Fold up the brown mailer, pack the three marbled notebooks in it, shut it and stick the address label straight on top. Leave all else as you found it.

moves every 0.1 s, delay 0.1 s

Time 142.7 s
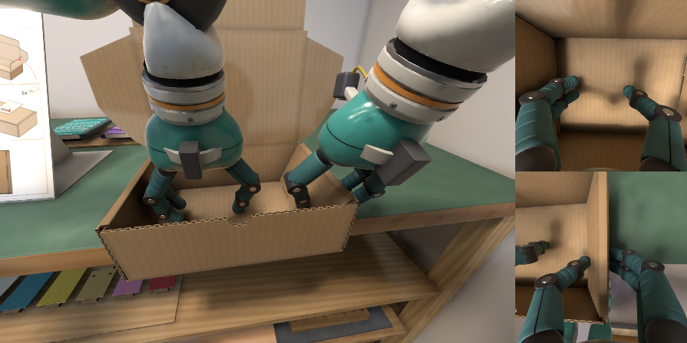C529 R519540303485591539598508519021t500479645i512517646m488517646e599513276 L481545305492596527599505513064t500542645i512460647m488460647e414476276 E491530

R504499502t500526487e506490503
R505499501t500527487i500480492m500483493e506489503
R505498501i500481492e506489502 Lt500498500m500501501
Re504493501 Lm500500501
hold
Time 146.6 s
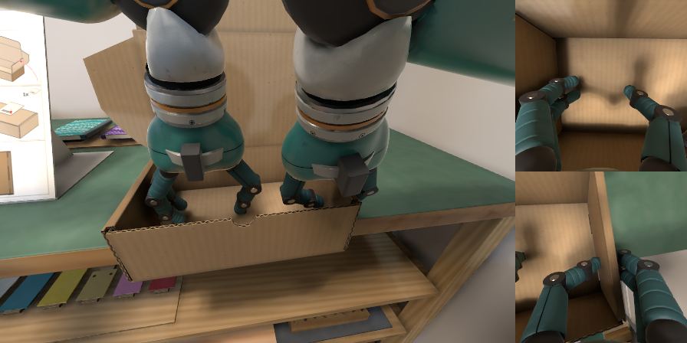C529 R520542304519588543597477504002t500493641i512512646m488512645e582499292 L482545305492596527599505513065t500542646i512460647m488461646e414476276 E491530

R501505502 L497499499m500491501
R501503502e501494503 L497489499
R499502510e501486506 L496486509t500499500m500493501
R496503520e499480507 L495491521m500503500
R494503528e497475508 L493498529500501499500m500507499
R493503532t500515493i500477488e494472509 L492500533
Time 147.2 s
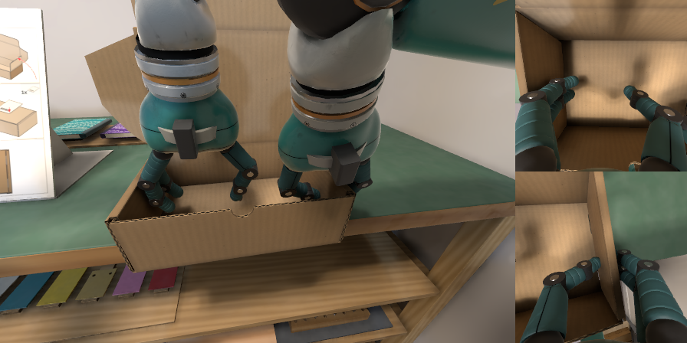C529 R519541310519588543597477504003t500492642i512512646m488512645e582491295 L480541310492596527599504513067t500542645i512460647m488454648e412473276 E491530

R492503532500501500500e493479507 L492501533
R493503529 L493501530
R496504520 L495504520
R498504508499500500500 L498510508
L500514501
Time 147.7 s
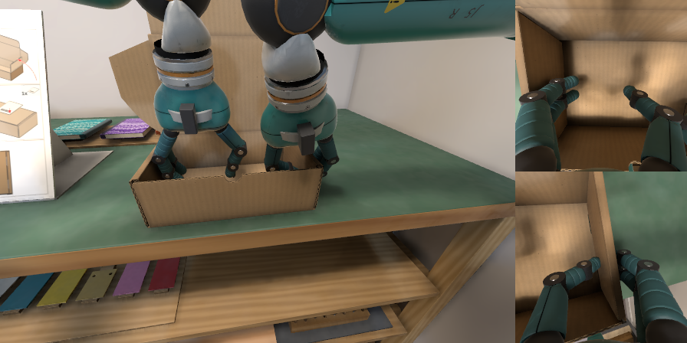C529 R516541323520588543597477503003t500492642i512512646m488512645e579485297 L476542324493596527599504513065t500542645i512460647m488459647e414474276 E491530

R500505500 L500514500
L500509500
L500507500
Lm500501501
Rt500514494m500477488
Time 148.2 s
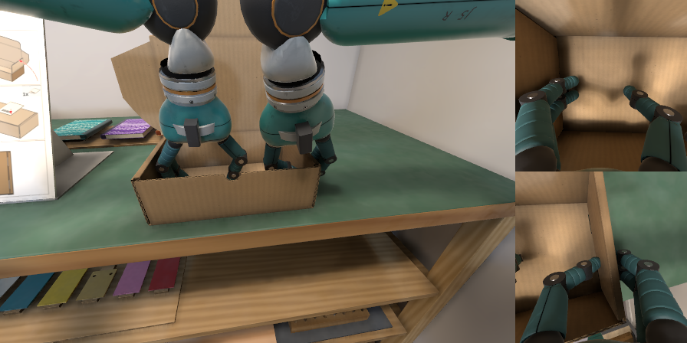C529 R516541324520588543597477503003t500492642i512512646m488512645e579485297 L476545324492596527599504513065t500541645i512460647m488459646e414476276 E491530

Rt500513494i500479489m500479489 Lm500502501
Rt500506498i500490496m500490496
Rt500499500i500501500m500501500 Lm500502502
Rt500498500i500502500m500502500 Lt500499501
Rt500497500i500502500m500502500
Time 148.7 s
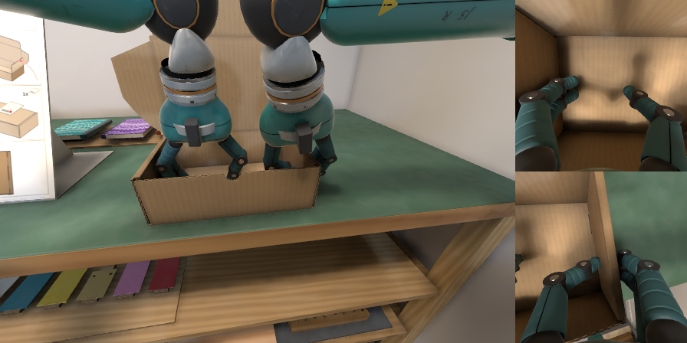C529 R515541324520588543597477503006t500492642i512514646m488514646e579485297 L476545324492596527599505513065t500542645i512460647m488459646e415476277 E491530

Rt500496501i500503500m500503500 Lm500503502
Rt500492502i500505500m500505500
Rt500489503i500505500
Rt500492502
Rm500502501
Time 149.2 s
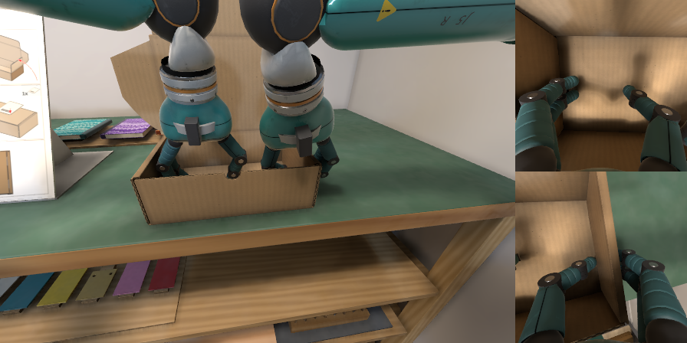C529 R516542324520588543597477504023t500480644i512520646m488520646e579485297 L476545324492596527599505513064t500541646i512460647m488459647e415476276 E491530

Rt500498501
Lm500504501
Ri500501500
Lt500499499
hold
hold
Lt500501500
Rt500498500i500502500m500502500 Lm500504500
Rt500493500i500507500m500507500
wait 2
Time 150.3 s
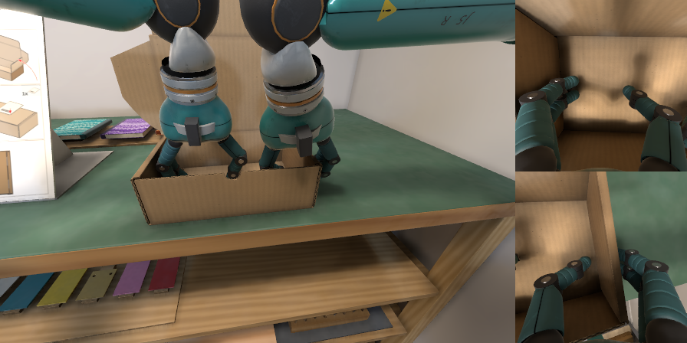C529 R516542323520588542597477504036t500473645i512526646m488526647e579485297 L476545324492596527599505513064t500541645i512460647m488460646e415476276 E491530

Lm500504501
hold
hold
R501495501499498504500
R502486502498495511500 Lt500501501
R503475505498495511500
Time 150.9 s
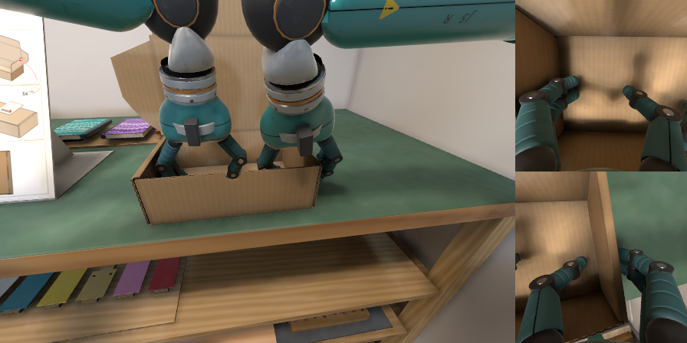C529 R516540324515589542598481506040t500471645i512528646m488528647e584484296 L476545324492596527599505513064t500541645i512460647m488460646e415476276 E491530

R503467510499496507500
R509467513500498502500 Lm500504501
R518473514500501498500 L499507500
R517488511
R508504506 Lt500501500
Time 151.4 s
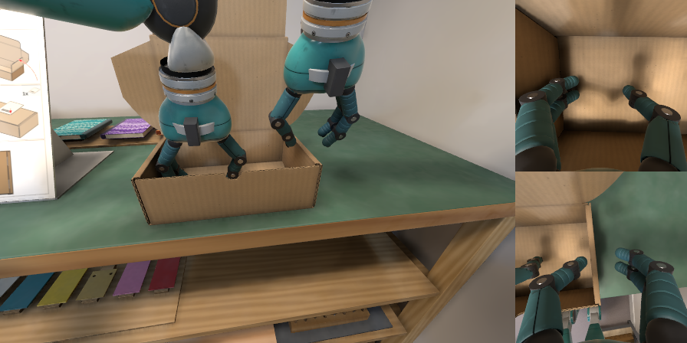C529 R522525329507591542599488509040t500471645i512528646m488528647e592475295 L476545324492596527599504513064t500541646i512460647m488460646e414476276 E491530

R502515502
R500517500
R502518500
Rt500497502
Rt500495503
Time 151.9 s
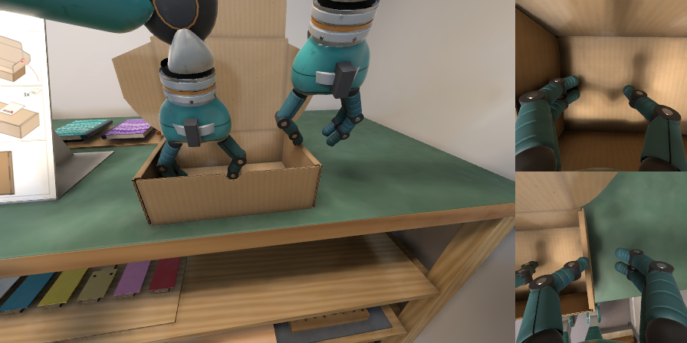C529 R521528330505590543599490510036t500475643i512528646m488528647e593477294 L476545324492596527599505513064t500541646i512460647m488461646e415476277 E491530

Rt500494503 Lt500500499
Rt500493504
Rt500492504 Lm500502502
Rt500491504
R504506500t500491504 L501494502500499499500
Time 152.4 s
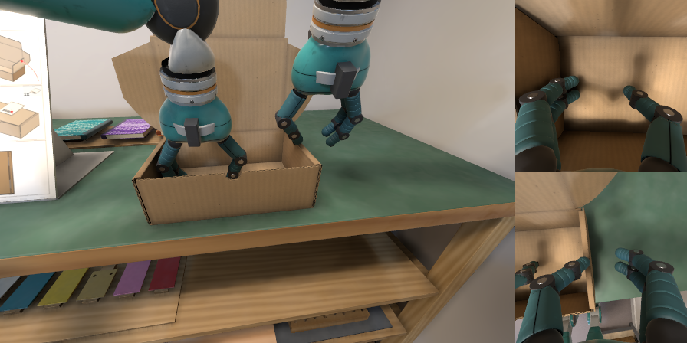C529 R521528330504590543599491510037t500474644i512528646m488528647e593477294 L476545324492596527599505513064t500541645i512460647m488461647e415476277 E491530

R503494500t500490504 L502476504500497499500
R501483500 L499460504t500500501m500501500
R499474500 L495454498501498499500m500498499
R499479499t500503499 L491457494
R499492500t500505498 L490460493m500498499
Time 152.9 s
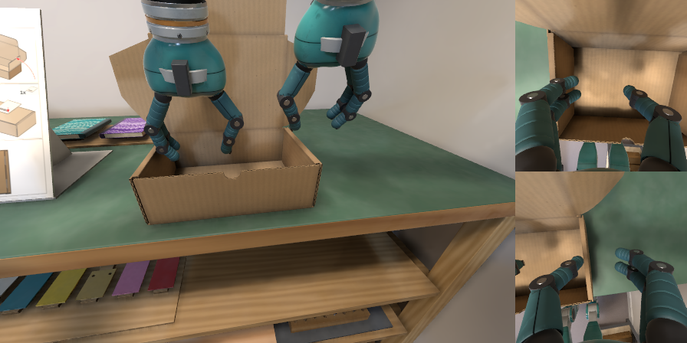C529 R522518329507590542599488509044t500467647i512528646m488528647e592472295 L474524323492596527599504516064t500542646i512460647m488461647e412465276 E491530

Rt500505498 L493474496
L497490498
hold
hold
hold
hold
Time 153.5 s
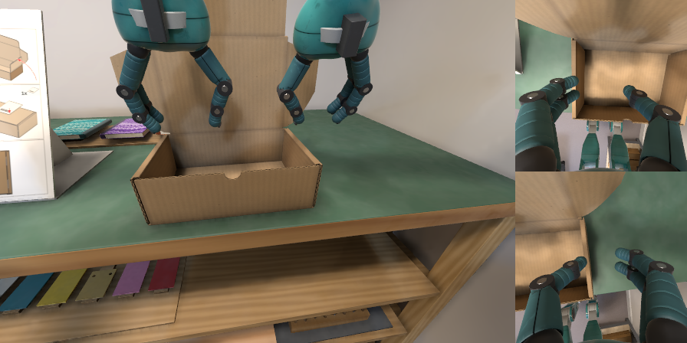C529 R522518329507591542599488509040t500470646i512528646m488528647e591472295 L472519322492596527599504516064t500541646i512460647m488460647e409461275 E491530

hold
R500503499 L500504500
hold
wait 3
B499501496
B498504488
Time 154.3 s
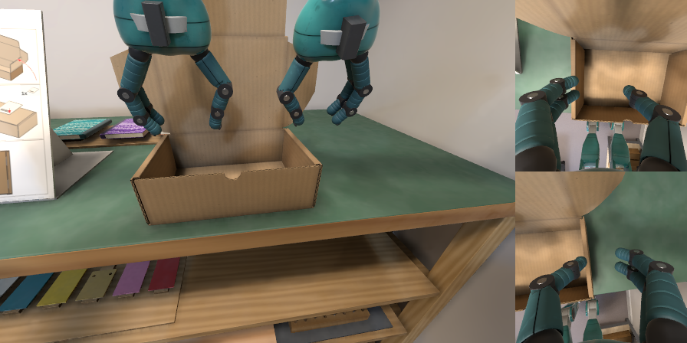C529 R521519329507591542599488509040t500470646i512528646m488528647e592472294 L472520322492596527599504516064t500541646i512460647m488460647e410462275 E491530

L500501500 B497506480
B496508473
B494511466
B493513458
B492515451
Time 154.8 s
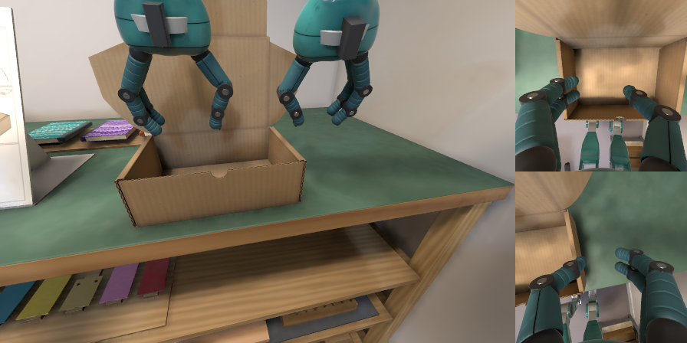C529 R521519329507591542599488509040t500470646i512528646m488528647e592472292 L473520322492596527599504516064t500541646i512460647m488460647e410462276 E491530

B492517445
R500501500 B491519439
B490520435
B489521430
B489523426
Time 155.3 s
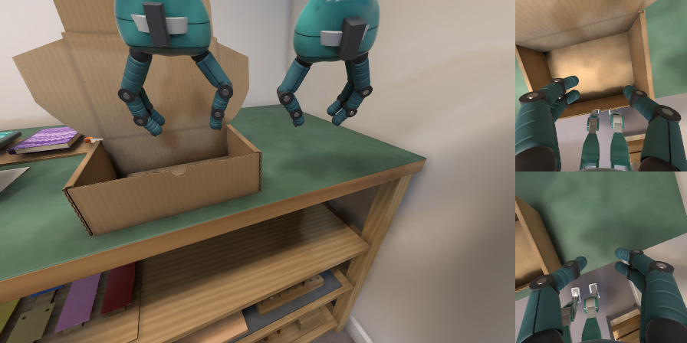C529 R522519329507591542599488509040t500470646i512528646m488528647e593472291 L473520322492596527599504516064t500541646i512460647m488460647e411462276 E491530

B489524422
B488525419
B488526417
B488526416
B488526416
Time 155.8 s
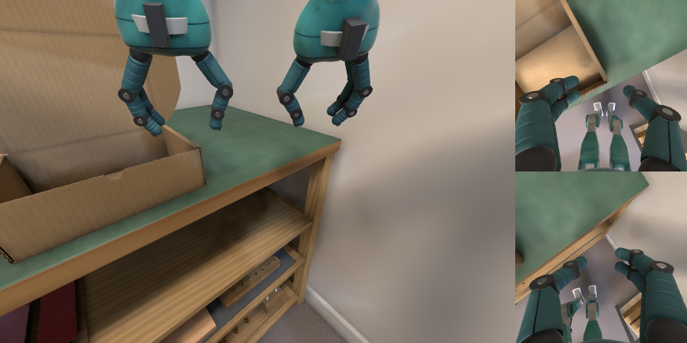C529 R522519329507591542599488509040t500470646i512528646m488528647e593472291 L473520322491596527599504516064t500541646i512460647m488460647e411462277 E491530

B488526416
B488526417
B488525419
B488524422
B489523425
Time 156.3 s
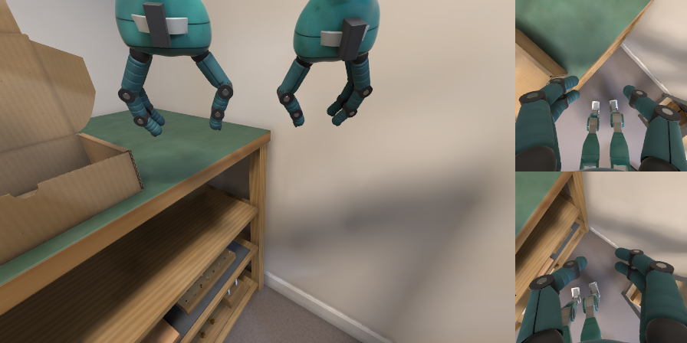C529 R522519329507591542599488509040t500470646i512528646m488528647e593472291 L473520322491596527599504516064t500541646i512460647m488460647e411462276 E491530

B490522429
B490521433
B490519438
B491517444
B492515450
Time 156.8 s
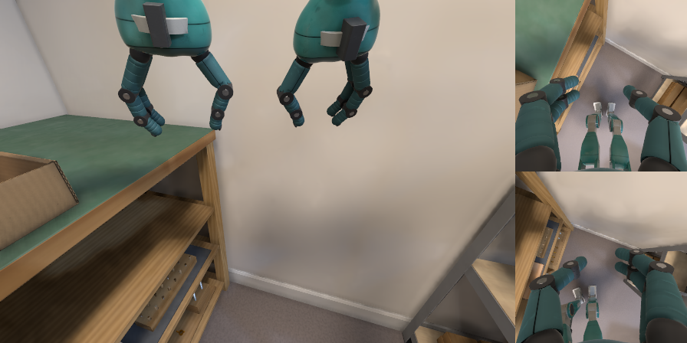C529 R522519329507591542599488509040t500470646i512528646m488528647e593472292 L473520322492596527599504516064t500541646i512460647m488460647e411462276 E491530

B494513457
B495511464
B495509471
B496506478
B498504486
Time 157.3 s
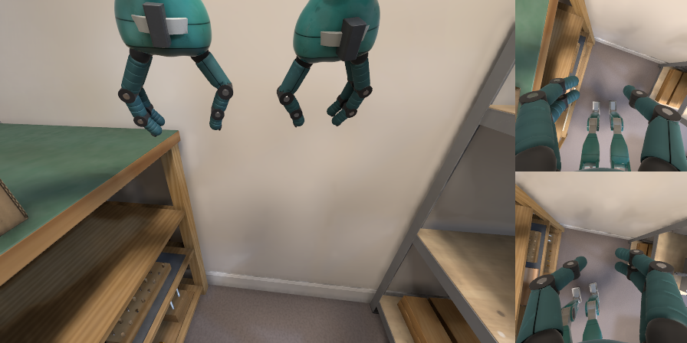C529 R522519329507591542599488509040t500470646i512528646m488528647e592472294 L473520322492596527599504516064t500541646i512460647m488460647e410462275 E491530

hold
hold
hold
hold
hold
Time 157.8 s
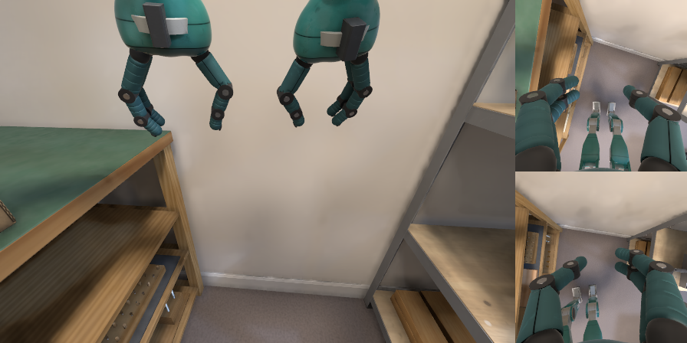C529 R522519329507591542599488509040t500470646i512528646m488528647e591472295 L473520322492596527599504516064t500541646i512460647m488460647e410462275 E491530

hold
hold
E506499
E527496
E559490
E593484
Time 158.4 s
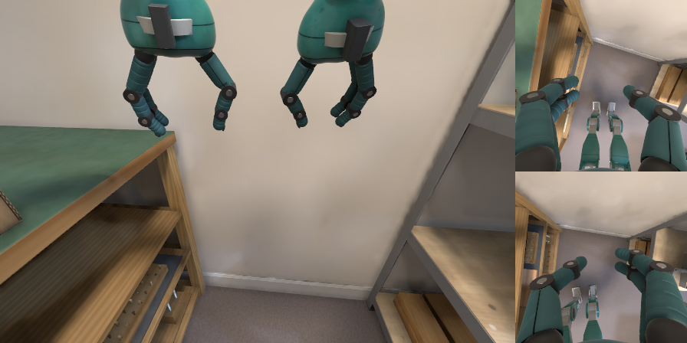C528 R531519326511591541599488500040t500470646i512528646m488528647e597472286 L482520324494596528600504507064t500541646i512460647m488460647e414462283 E496529

E620479
E635477
E636477
E622479
E594484
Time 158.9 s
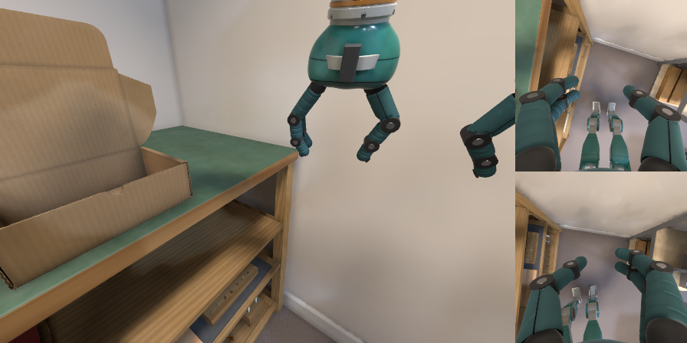C522 R581522290532591527582488443040t500470646i512528646m488528647e613475219 L539523316511596526586504449064t500541646i512460647m488460647e461464321 E531523

E557490
hold
hold
hold
hold
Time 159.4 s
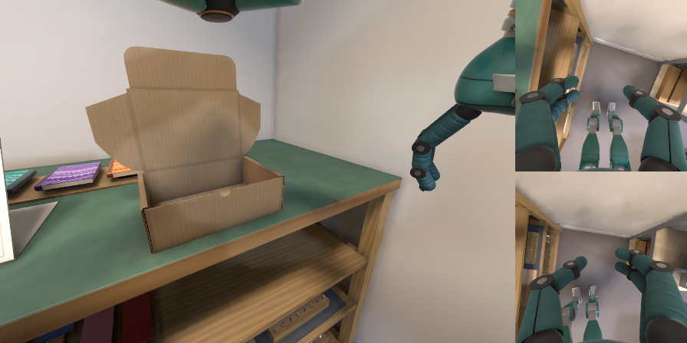C520 R595523266538591518564488424040t500470646i512528646m488528647e606476189 L561524303517596522570504428064t500541646i512460647m488460647e486466327 E546520

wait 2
Lm500499500
Lt500509501i500490501m500490501
Lt500531497i500469498m500469498
Lt500548488i500455491m500455491
Lt500548480i500450481m500450481
hold
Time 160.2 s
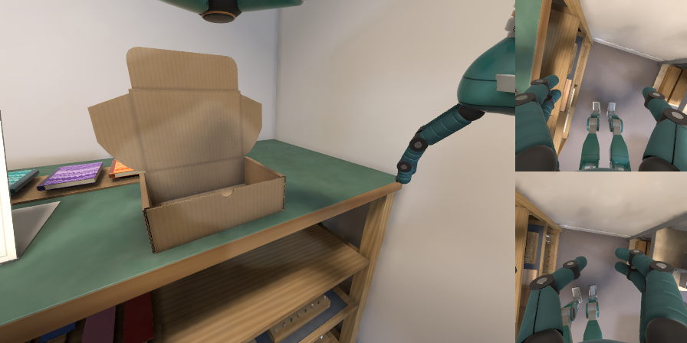C520 R595523266538591518564488424040t500470646i512528646m488528647e606476189 L561524302517596522569504428126t500592633i512409636m488409636e486466327 E546520

Lt500515489i500481488m500482488
Lt500509493i500493495
hold
Lt500502497
L497499501500499500500t500496503i500505503m500505503
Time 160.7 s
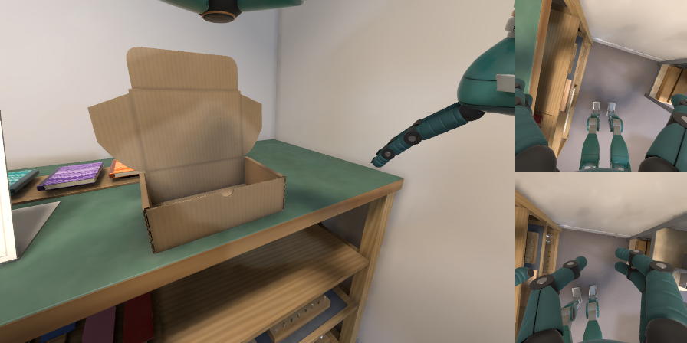C520 R595523266538591518564488424040t500470646i512528646m488528647e606476189 L561524302517596522570504428126t500601626i512398629m488400630e486466327 E546520

L480494507500492499500t500495504i500506504m500506504
L461489513499484499500i500506504m500505503
L452486516499481499500t500499501i500502501m500502501
L451486515498481499500t500492505i500507504m500507504
L452487515498481500500t500498501i500501501m500502501
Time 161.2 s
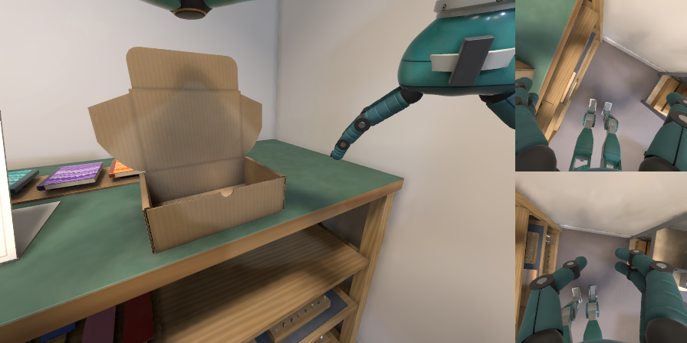C520 R595523266538591518564488424040t500470646i512528646m488528647e606476189 L542518309514596525586501448126t500596631i512406634m488407634e471462334 E546520

L452487516499480500500t500492505i500507504m500507504
L452487516499480500500t500502500i500498499m500497498
L451486516499480499500
L451486516498481499500
L452486516498481500500t500501499
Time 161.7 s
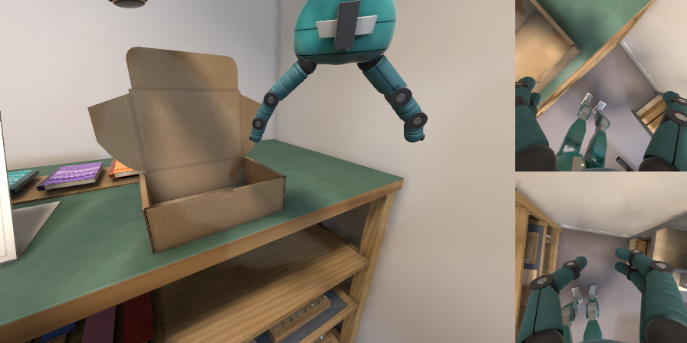C520 R595523266538591518564488424040t500470646i512528646m488528647e606476189 L516511317507596526598498482126t500595632i512406634m488407634e446457337 E546520

L453487516499481500500e451484494
L453487516499480500500
L452485516499480499500
L452484515499481499500
L453482514499481499500
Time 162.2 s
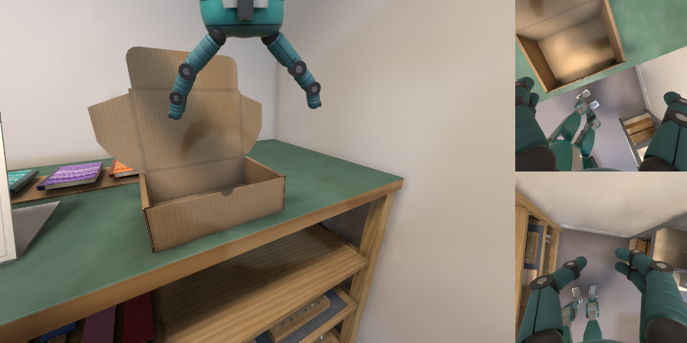C520 R595523266538591518564488424040t500470646i512528646m488528647e606476189 L487502326499597525597495522126t500595632i512406634m488406634e418449331 E546520

L454479512498481500500
L455476510498481500500
L457474509499481499500
L457471507499480499500
L458469506499480499500
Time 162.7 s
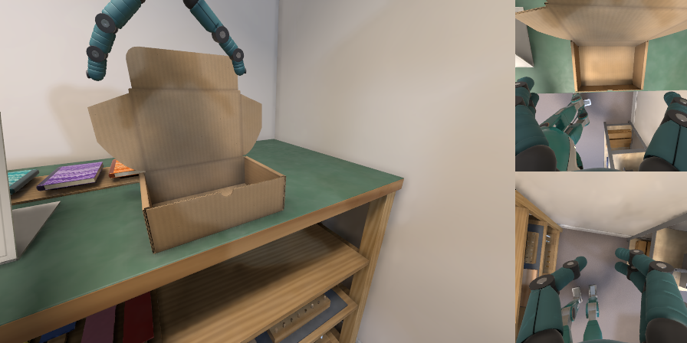C520 R595523266538591518564488424040t500470646i512528646m488528647e606476189 L463488331493598521583494556126t500595632i512406634m488406634e395443315 E546520

L459468506499481499500
L459470507499481500500
L456475510499481500500e479501475
L454482514499481499500e480499472
L455493520499480499500e483495471
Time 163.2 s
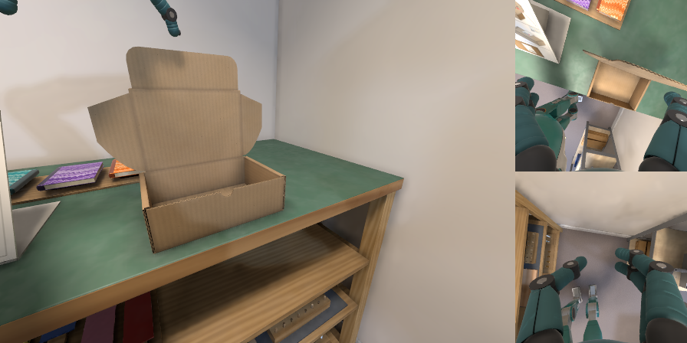C520 R595523266538591518564488424040t500470646i512528646m488528647e606476189 L442475335490598516561493579126t500595632i512406634m488406634e382442300 E546520

L457504525499480499500
L462515530499481499500
L467521534499481499500
L475525539499481500500
L483525544499481499500
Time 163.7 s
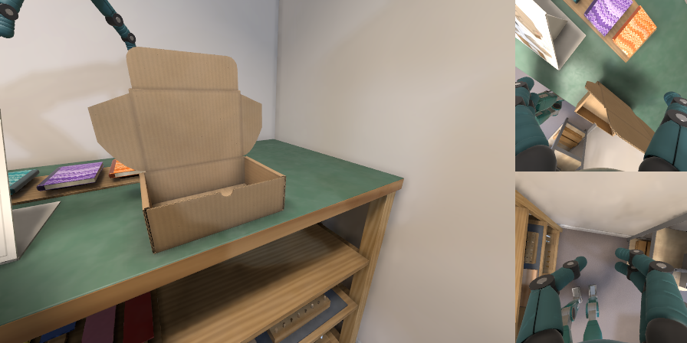C520 R595523266538591518564488424040t500470646i512528646m488528647e606476189 L422483352487599509529495596126t500595632i512406634m488406634e379439294 E546520

L493524547500481499500
L499525548500480499500
L500529545500480499500
L496534541500481499500
L491539535499481499500
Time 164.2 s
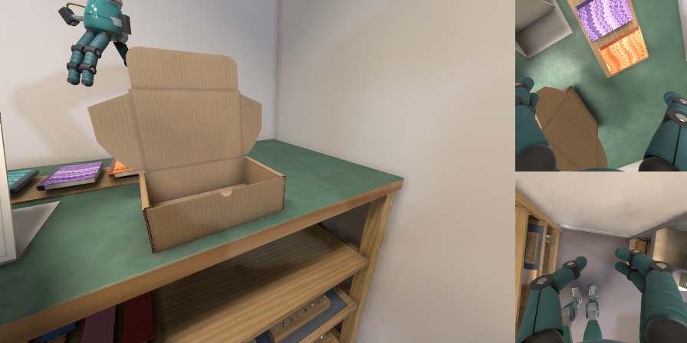C520 R595523266538591518564488424040t500470646i512528646m488528647e606476189 L419498375487599502492497600126t500595632i512406634m488406634e389442309 E546520

L487542530499481499500
L485543527500481499500
L483544524500481499500
L482545522500481498500
L483542520500482499500
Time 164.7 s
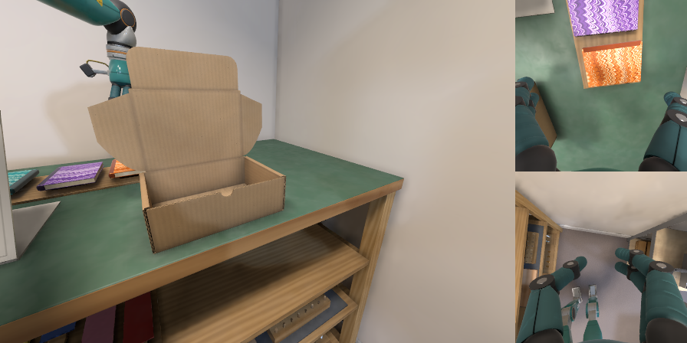C520 R595523266538591518564488424040t500470646i512528646m488528647e606476189 L409523390491599495454500589126t500595632i512406634m488406634e397450320 E546520

L489526513500489500500
hold
hold
hold
hold
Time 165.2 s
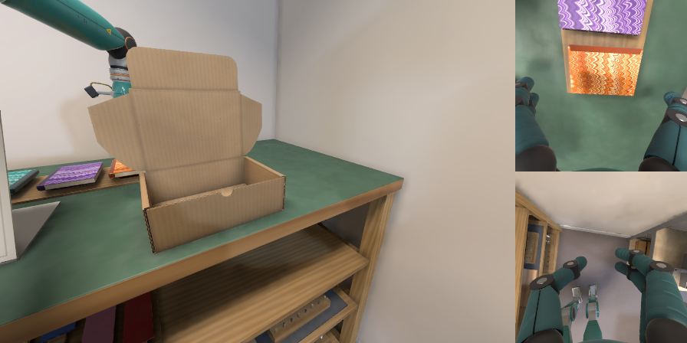C520 R595523266538591518564488424040t500470646i512528646m488528647e606476189 L407528392491599495449500586126t500595632i512406634m488406634e400454323 E546520

hold
L501499501
hold
L500499500
L500499500
hold
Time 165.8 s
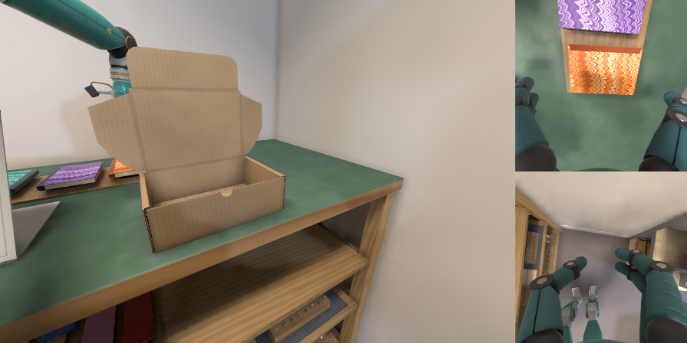C520 R595523266538591518564488424040t500470646i512528646m488528647e606476189 L407527392491599495449500586126t500595632i512406634m488406634e400454323 E546520

hold
L497516502
L495530503
L495534502
L496529502
L498524501e507507506
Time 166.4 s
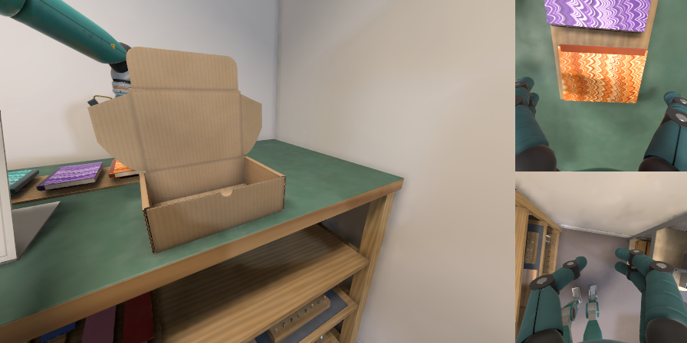C520 R595523266538591518564488424040t500470646i512528646m488528647e606476189 L406540394491599494449500586126t500595632i512406634m488406634e402459326 E546520

L500519500
L501510500
L500506499
hold
hold
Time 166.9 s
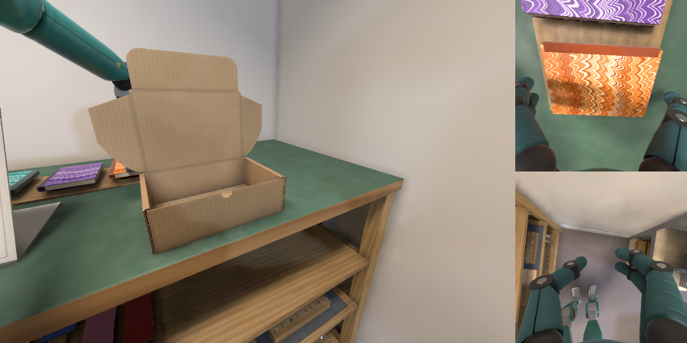C520 R595523266538591518564488424040t500470646i512528646m488528647e606476189 L406546394491599495449500586126t500595632i512406634m488406634e404461327 E546520

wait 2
Lt500492506i500507504m500509506
Lt500489509i500511507m500512509
Lt500489508i500510507m500511508
Lt500488508i500513508m500513508
Lt500494503i500511507m500507504
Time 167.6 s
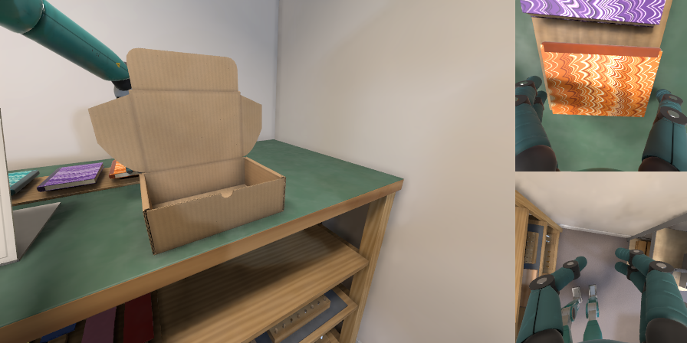C520 R595523266538591518564488424040t500470646i512528646m488528647e606476189 L406546394491599495449500586126t500584640i512415640m488417642e404461327 E546520

Lt500496502i500506503m500502500
Li500502501m500505502
Lt500488505i500508503m500512505
Lt500479507i500516505m500519507
Lt500477507i500518506m500521507
Lt500477507i500518506m500521507
hold
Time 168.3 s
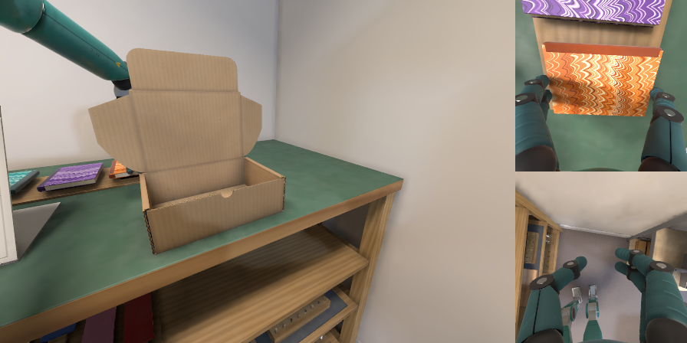C520 R595523266538591518564488424040t500470646i512528646m488528647e606476189 L406545394491599495449500586126t500580643i512421644m488421644e404461327 E546520

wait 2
L499489500
L499467499
L498449496500503499500
L496445490500507499500t500510498i500493499m500493499
L494447486500511500500
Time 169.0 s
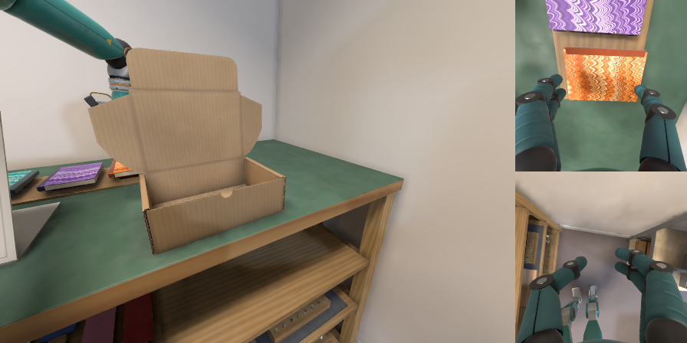C520 R595523266538591518564488424040t500470646i512528646m488528647e606476189 L405527392491599495453500588109t500562649i512435649m488437650e399453322 E546520

L495458487500510500500
L497479493m500496498
hold
hold
L501508503500499500500t500505497i500495497m500494497
